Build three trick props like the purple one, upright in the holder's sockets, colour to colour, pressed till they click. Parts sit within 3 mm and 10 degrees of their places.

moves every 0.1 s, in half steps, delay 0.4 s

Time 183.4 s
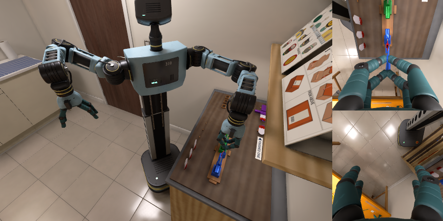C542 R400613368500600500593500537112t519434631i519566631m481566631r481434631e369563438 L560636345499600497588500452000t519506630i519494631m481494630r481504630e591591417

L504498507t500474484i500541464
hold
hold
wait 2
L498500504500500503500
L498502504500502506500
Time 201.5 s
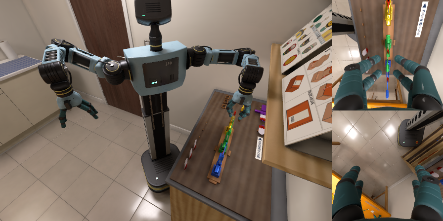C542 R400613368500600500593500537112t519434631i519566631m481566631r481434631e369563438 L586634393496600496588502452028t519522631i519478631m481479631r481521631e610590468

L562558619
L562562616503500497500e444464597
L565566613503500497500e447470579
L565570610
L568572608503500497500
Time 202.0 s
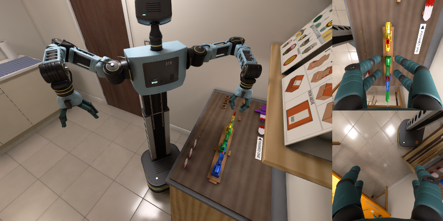C542 R400613368500600500593500537112t519434631i519566631m481566631r481434631e369563437 L600645419496600497588502452027t519522631i519478631m481479631r481521631e602582496

L571574605
L577572603502500496500
L581568601e483496517
L584562602502500496500e489502512
L587556602e495508507
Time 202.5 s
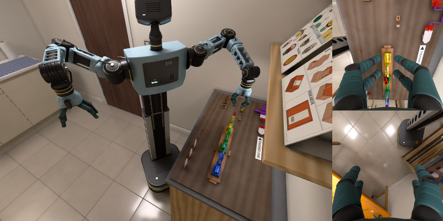C542 R400613368500600500593500537112t519434631i519566631m481566631r481434631e369563437 L614660441497600498588502452027t519522631i519479631m481479631r481521631e593576509

L590550605e501510502
L591544604502500496500e507516496
L586540598e510520494
L575538586
L558532563
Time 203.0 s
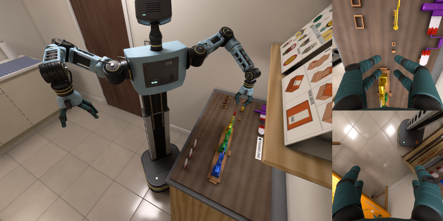C542 R400613368500600500593500537112t519434631i519566631m481566631r481434631e369563437 L632673463498600499587501452027t519522631i519479631m481479631r481521631e591576511

L540524542
L520514520
L508506506502500499500
hold
hold
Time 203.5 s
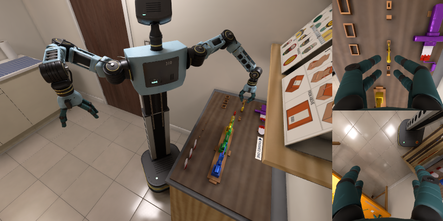C542 R401613368500600500593500537112t519434631i519566631m481566631r481434631e369563437 L647681480499600499588500452027t519522631i519479631m481479631r481521631e593580510

hold
hold
hold
L497500497
hold
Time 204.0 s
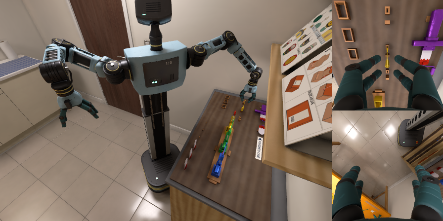C542 R401613368500600500593500537112t519434631i519566631m481566631r481434631e369563437 L648682481500600500587500452027t519522631i519479631m481479631r481521631e594581509

hold
L499498498
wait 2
L499502498r500499500
L497514497t500496500i500504500m500504500r500495500
L495528497
L496534498502498499500t500496500i500504500r500495500
L499532498t500496500i500504500m500504500r500495500
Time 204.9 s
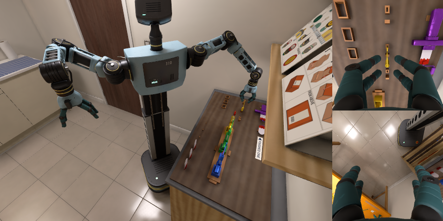C542 R401613368500600500593500537112t519434631i519566631m481566631r481434631e369563437 L648682480500600500588500452027t519522631i519479631m481478631r481521631e594581509

L500520500t500496500i500504500r500495500
L499510498t500496500i500504500m500504500r500495500
L497502500t500496500i500504500m500504500r500495500
Lt500496500i500504500r500495500
Lt500496500i500504500m500504500r500495500
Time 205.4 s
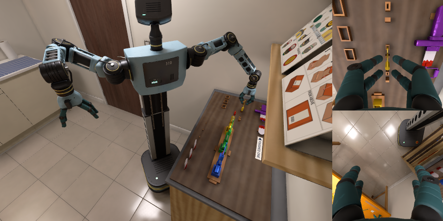C542 R401613368500600500593500537112t519434631i519566631m481566631r481434631e369563437 L647688480500600500588500452017t519516631i519483631m481483631r481515631e596583506

Lt500496500i500504500r500495500
Lt500496500i500504500m500504500r500495500
L500498500t500496500i500504500m500504500
L500488500t500496500i500502500
L500476500t500501500i500499500m500504500
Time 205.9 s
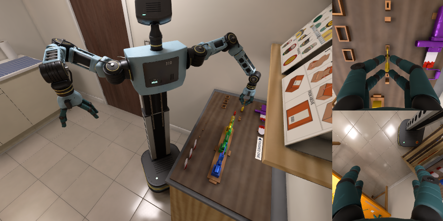C542 R401613368500600500593500537112t519434631i519566631m481566631r481434631e369563437 L647689480500600500588500452005t519510631i519489631m481488631r481508631e596583506

L497462500m500504500
L496454498m500505500
L489452494t500488495i500518492m500516492r500483491
L480454486t500477487i500533479m500530479r500468477e477484523
L459448469498500501500t500471481i500540468m500539466r500459464e471482528
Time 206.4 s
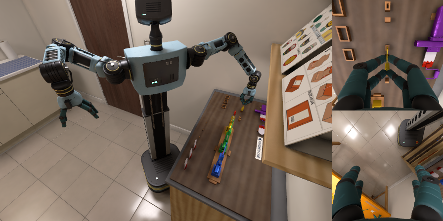C542 R401613368500600500593500537112t519434631i519566631m481566631r481434631e369563437 L647686480500600501588500452002t519508631i519490631m481491631r481505631e595581507

L442440455t500474482i500537469
L426430443m500537468
L415424437498500501500
L409422433
L409420431t500477485i500534473m500534472r500464469e465474523
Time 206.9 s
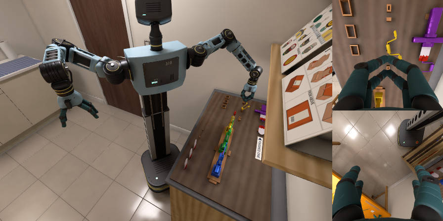C542 R401613368500600500593500537112t519434631i519566631m481566631r481434631e369563437 L643676477501600500588500452000t519504629i519495630m481495630r481504631e590577512

L411420429497502503500t500483489i500527480m500527479r500470477
L415420428t500489493i500519488m500518487r500478485
L418420423t500495497i500510494m500509493r500488492
L423424419498500504500t500502500i500499499m500500499r500498498
L429428408t500503501i500498500m500499500r500500499
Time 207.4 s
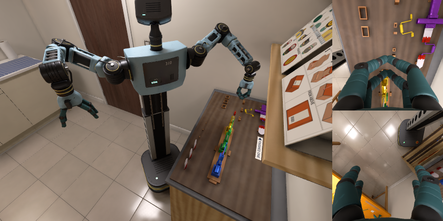C542 R400613368500600500593500537112t519434631i519566631m481566631r481434631e369563437 L626660464501600500588499452000t519504629i519495630m481495630r481504631e582570517

L436436397e547518469
L443444387497500503500t500503501i500497501m500497501r500504501e565528450
L451454381t500501501i500498501m500498501e579540433
L460464386497500503500t500500501i500499501r500503501
L468474395t500499501m500500501r500500501
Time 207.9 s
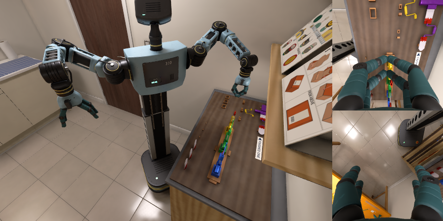C542 R400613368500600500593500537112t519434631i519566631m481566631r481434631e369563437 L610644447500600499588499452000t519507630i519492629m481491630r481505630e584569515

L475486418t500497501i500502501m500501501
L482498444t500497500m500502500r500498500
L489502470t500495497i500507497m500507496r500493496
Lt500484490i500524485m500525485r500476485
Lt500475482i500536471m500536472r500464471
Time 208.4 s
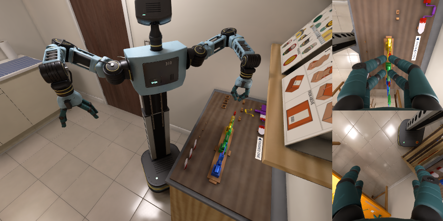C542 R400613368500600500593500537112t519434631i519566631m481566631r481434631e369563437 L601636424499600498588500452001t519508631i519491631m481489631r481508631e600577500

Lt500480488i500529479m500529480r500471479
Lt500487493i500520487m500520488r500480487
Lt500494497i500511494m500511494r500489494
Lt500501500i500501499m500501499r500499499
Lt500502501i500500499m500499500r500501500
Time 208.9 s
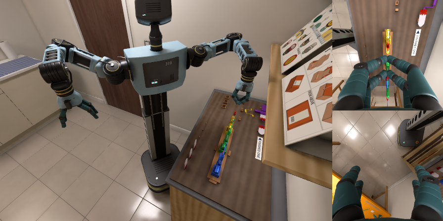C542 R400613368500600500593500537112t519434631i519566631m481566631r481434631e369563437 L599636419499600497588500452000t519504629i519494629m481494629r481503629e602579496

L501500504
Lt500501500
Lt500495497i500508496m500508496r500492496
Lt500484490i500524485m500524485r500477484
Lt500476482i500535471m500535471r500466470
Lt500481487i500528478m500529478r500472477
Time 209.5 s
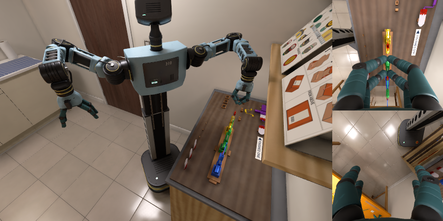C542 R400613368500600500593500537112t519434631i519566631m481566631r481434631e369563437 L599636419499600497588500452000t519507630i519492629m481491630r481506630e602579497

Lt500488493i500520487m500520487r500480486
Lt500495497i500511493m500511493r500489493
Lt500501500i500502499m500502498r500498498
Lt500504502i500496502m500496501r500504501
hold
Li500497501
Lt500492496i500512494m500512494r500488494
Lt500480488i500528481m500528482r500473481
Lt500475482i500535470m500536471r500465470
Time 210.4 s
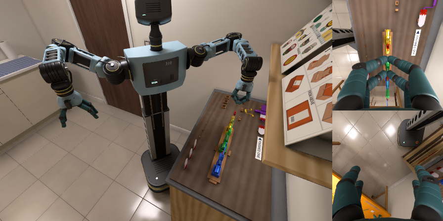C542 R400613368500600500593500537112t519434631i519566631m481566631r481434631e369563437 L599636419499600497588500452000t519508629i519492629m481491628r481506628e602579497

Lt500481488i500527479m500528480r500473479
Lt500488493i500519487m500519487r500481487
Lt500494497i500510494m500511494r500489494
Lt500501500i500501499m500501499r500499499
Lt500505502i500495502m500496502r500505502
Lm500496502
hold
Lt500490495i500514492m500515492r500485492
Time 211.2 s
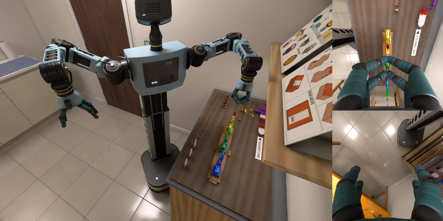C542 R400613368500600500593500537112t519434631i519566631m481566631r481434631e369563437 L599636419499600497588500452000t519506628i519494627m481493627r481504627e602579497

Lt500478487i500530479m500530479r500470478
Lt500474483i500536471m500535471r500465470
Lt500481489i500527481m500528480r500473479
Lt500487493i500519488m500520487r500481487
Lt500493497i500511494m500511494r500489494
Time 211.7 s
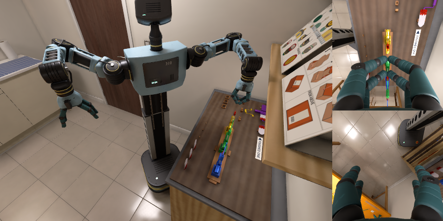C542 R400613368500600500593500537112t519434631i519566631m481566631r481434631e369563437 L599636419499600497588500452000t519505627i519495627m481493627r481504627e602579497

Lt500500501i500502499m500502499r500498499
Lt500504502i500495502m500495502r500505502
Lt500504502i500495502r500505502
Li500496502
Lt500494498i500508497m500508497r500492497
Lt500482490i500525485m500525485r500475484
Lt500473482i500537471m500537471r500463470
Lt500479486i500530477m500531477r500470476
Lt500485491i500522485m500523485r500478485
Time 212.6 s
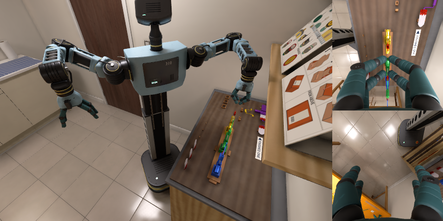C542 R400613368500600500593500537112t519434631i519566631m481566631r481434631e369563437 L599636419499600497588500452001t519509629i519491628m481490628r481507628e602579497

Lt500491496i500513492m500515492r500486492
Lt500498499i500504498m500505498r500495498
Lt500504502i500495502m500496502r500505502
Lt500504502i500495502m500496502
hold
Lt500496498i500506497m500506497r500494497
Lt500483491i500524486m500524486r500476486
Lt500474482i500536472m500536471r500465471
Lt500478485i500530476m500532475r500469475
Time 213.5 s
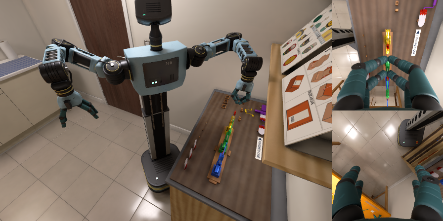C542 R400613368500600500593500537112t519434631i519566631m481566631r481434631e369563437 L599636419499600497588500452001t519509630i519491628m481490629r481507628e602579497

Lt500484490i500522484m500524483r500477483
Lt500491495i500514491m500516491r500485491
Lt500497499i500505498m500507497r500494497
Lt500504502i500496502m500497501r500504502
Lt500504502i500495503m500496502r500505502
hold
Lt500496498i500505497m500506497r500494497
Lt500483491i500523486m500524486r500476486
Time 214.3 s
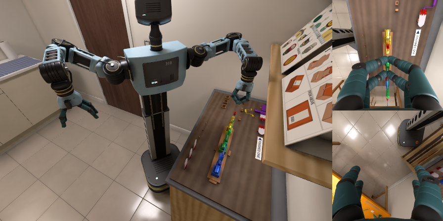C542 R400613368500600500593500537112t519434631i519566631m481566631r481434631e369563437 L599636419499600497588500452000t519507629i519494627m481492628r481504627e602579497

Lt500474483i500536472m500536472r500464472
Lt500478486i500531476m500532476r500469475
Lt500485490i500523484m500524483r500477483
Lt500491495i500514491m500516490r500485490
Lt500497499i500505497m500507497r500494497
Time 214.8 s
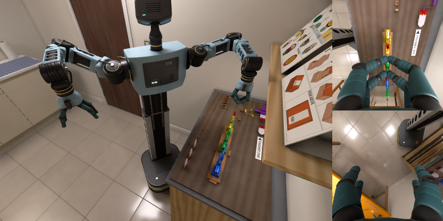C542 R400613368500600500593500537112t519434631i519566631m481566631r481434631e369563437 L599636419499600497588500452000t519505628i519496627m481493628r481503627e602579497

Lt500503502i500496502m500497501r500504502
Lt500504502i500495502m500496502r500505502
hold
Lt500496498i500505497m500506497r500494497
Lt500483491i500523486m500524486r500476485
Lt500474483i500535473m500536472r500464471
Lm500533474r500468473
Lt500484490i500524483m500525482r500476482
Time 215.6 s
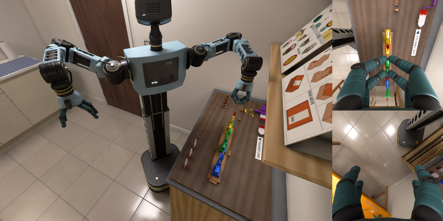C542 R400613368500600500593500537112t519434631i519566631m481566631r481434631e369563437 L599636419499600497588500452001t519509629i519491628m481490629r481507629e602579497

Lt500490494i500516490m500517489r500484489
Lt500496498i500507496m500509495r500492495
Lt500502501i500497501m500499500r500502500
Lt500504502i500494503m500496502r500505502
Li500495502
Lt500497498i500505497m500506497r500494497
Lt500483491i500523485m500524485r500476485
Lt500474482i500536471m500536471r500465470
Lt500478485i500530476m500532474r500469474
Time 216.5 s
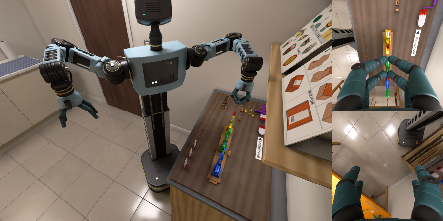C542 R400613368500600500593500537112t519434631i519566631m481566631r481434631e369563437 L599636419499600497588500452002t519509629i519491628m481490629r481507628e602579497

Lt500485490i500523484m500524482r500477482
Lt500491495i500514491m500516490r500485490
Lt500497499i500506497m500507496r500493496
Lt500503502i500496502m500498501r500503501
Lt500505502i500493503m500495502r500505502
Lt500504502
Lt500496498i500505498m500504498r500496498
Lt500483491i500523486m500522486r500478486
Lt500473483i500536473m500535473r500465472
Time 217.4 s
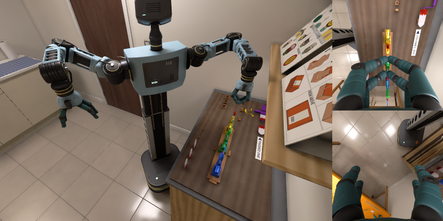C542 R400613368500600500593500537112t519434631i519566631m481566631r481434631e369563437 L599636419499600497588500452000t519508629i519492627m481491628r481506627e602579497

Lt500479486i500530477m500530477r500470476
Lt500485491i500522485m500523485r500478485
Lt500491495i500514492m500515492r500487492
Lt500498499i500505498m500506498r500496498
Lt500504502i500495502m500496502r500505502
Lt500504503i500494503m500495503r500505503
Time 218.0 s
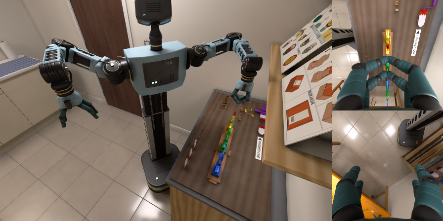C542 R400613368500600500593500537112t519434631i519566631m481566631r481434631e369563437 L599636419499600497588500452000t519506628i519495626m481493627r481504626e602579497

Lt500503502i500495502m500496502
Lt500496499i500505498m500506498r500494498
Lt500483490i500523486m500524485r500476485
Lt500473482i500536472m500537471r500464471
Lt500478485i500530476m500532475r500469475
Lt500485491i500522485m500524484r500477484
Lt500491495i500514492m500515491r500486491
